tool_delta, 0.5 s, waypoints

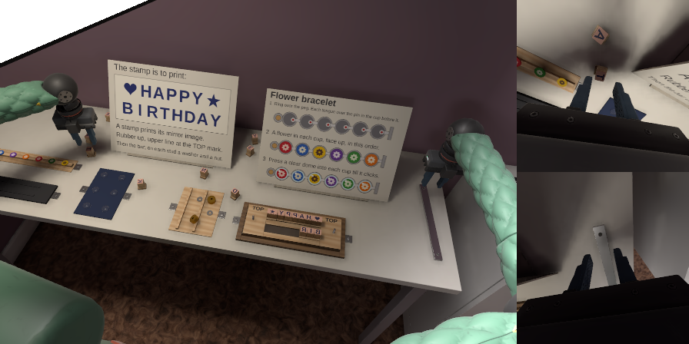R 561 857 667, 0 100 0, 99 0 -12, 36. L -536 853 812, 0 100 0, 99 0 11, 36. Camera 1724, 2 78 63, 100 -3 0

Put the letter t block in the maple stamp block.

R501500500 L503495500500500500500
